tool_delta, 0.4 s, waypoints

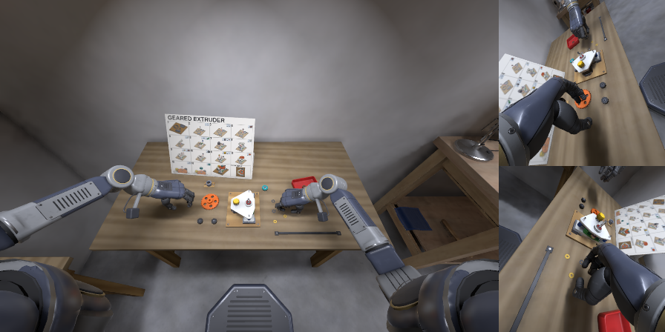R 162 692 327, 0 100 -1, -98 0 19, 12, tips 17 28 107, 18 66 108, 7 44 74, -10 40 66, -21 39 60. L -258 606 311, 1 100 0, -94 1 -35, 39, tips 15 -20 124, 23 -74 125, 6 -74 125, -10 -40 66, -22 -39 59. Base. Head 0 50. Camera 733, 0 77 64, 100 0 0

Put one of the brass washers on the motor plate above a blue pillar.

R502504546500500499501t500500500i500500500m500500500r500500500l500500500 L500500500500500500499t500500500i500499500m500500500r500500500l500500500 B500500500
